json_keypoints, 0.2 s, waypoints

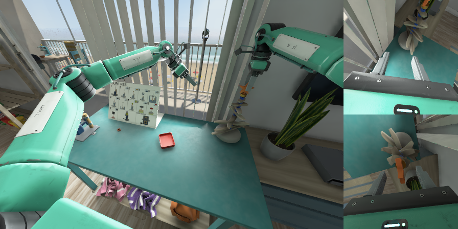R 794 -177 362, 0 0 -100, 99 -11 0, 70. L 766 95 364, 27 -66 -70, -93 -38 0, 52. Base. Head 17 36. Camera 167 26 599, 75 24 -61, 29 -96 -1
{"right": {"points": [793.6, -176.7, 482.1, 749.3, -171.9, 362.0, 838.4, -182.1, 362.2]}, "left": {"points": [733.9, 174.0, 448.0, 732.2, 80.9, 364.0, 799.3, 108.3, 363.7]}, "base": [0.0, 0.0, 0.000], "head": [0.298, 0.635]}

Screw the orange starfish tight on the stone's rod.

{"right": {"points": [786.8, -179.2, 514.5, 742.5, -174.1, 394.4, 831.4, -185.0, 394.6]}, "left": {"points": [733.9, 174.7, 448.0, 732.4, 81.6, 364.0, 799.5, 109.0, 363.7]}}
